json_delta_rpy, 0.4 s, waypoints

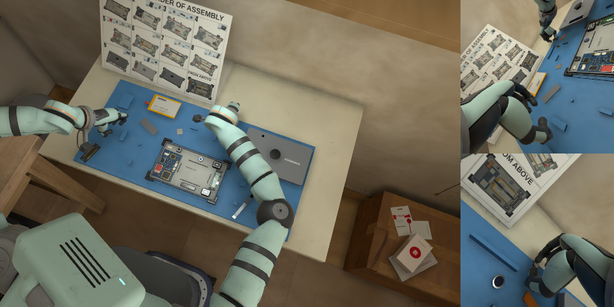R 675 -55 17, 0 0 -100, 100 -9 0, 4, tips 15 27 91, 15 50 92, 6 37 54. L 485 236 94, 0 -1 -100, -91 42 0, 14, tips 14 -21 91, 14 -58 91, 5 -37 62. Base. Camera 197 -206 996, 35 10 -93, 36 -93 3

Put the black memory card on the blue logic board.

{"right": {"position": {"x": -2.3, "y": 1.2, "z": 10.3}, "rotation": {"roll": -0.2, "pitch": 0.0, "yaw": 11.0}, "grip": 0.00, "thumb": {"thumb_x": 1.1, "thumb_y": 10.8, "thumb_z": -5.6}, "index": {"index_x": 1.8, "index_y": -9.9, "index_z": -5.8}, "middle": {"middle_x": 0.0, "middle_y": 1.0, "middle_z": -0.7}}, "left": {"position": {"x": -0.2, "y": -0.2, "z": 0.1}, "rotation": {"roll": 0.1, "pitch": 0.0, "yaw": 0.0}, "thumb": {"thumb_x": 0.0, "thumb_y": 0.3, "thumb_z": 0.0}, "index": {"index_x": 0.0, "index_y": 0.1, "index_z": 0.0}, "middle": {"middle_x": 0.0, "middle_y": 0.0, "middle_z": -0.4}}, "base": {"forward": 0.2, "left": 0.0, "turn_left": 0.0}}
